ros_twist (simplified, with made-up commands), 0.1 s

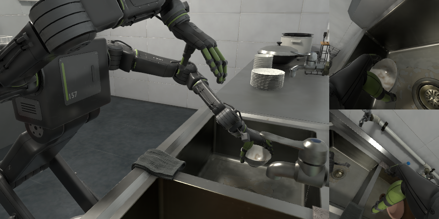R 475 50 1086, 0 0 -100, 100 0 0, 96, tips 15 -12 123, 21 106 124, 4 106 125, -13 107 122, -28 104 102. L 607 364 704, 6 16 -98, -77 -62 -15, 96, tips 16 7 123, 22 -114 119, 5 -114 122, -13 -111 120, -28 -105 101. Camera 702 -600 1248, -43 83 -35, 89 45 -1

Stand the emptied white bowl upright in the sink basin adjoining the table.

right_twist: {linear: {x: 0.000, y: 0.000, z: 0.000}, angular: {x: 0.00, y: 0.00, z: 0.00}}
right_gripper: {position: 0.096}
right_thumb: {thumb_x: 0.000, thumb_y: 0.000, thumb_z: 0.000}
right_index: {index_x: 0.000, index_y: 0.000, index_z: 0.000}
right_middle: {middle_x: 0.000, middle_y: 0.000, middle_z: 0.000}
right_ring: {ring_x: 0.000, ring_y: 0.000, ring_z: 0.000}
right_little: {little_x: 0.000, little_y: 0.000, little_z: 0.000}
left_twist: {linear: {x: 0.029, y: 0.003, z: -0.162}, angular: {x: -0.15, y: -0.12, z: 0.01}}
left_gripper: {position: 0.091}
left_thumb: {thumb_x: 0.000, thumb_y: 0.000, thumb_z: 0.000}
left_index: {index_x: 0.000, index_y: 0.000, index_z: 0.000}
left_middle: {middle_x: 0.000, middle_y: 0.000, middle_z: 0.000}
left_ring: {ring_x: 0.000, ring_y: 0.000, ring_z: 0.000}
left_little: {little_x: 0.000, little_y: 0.000, little_z: 0.000}
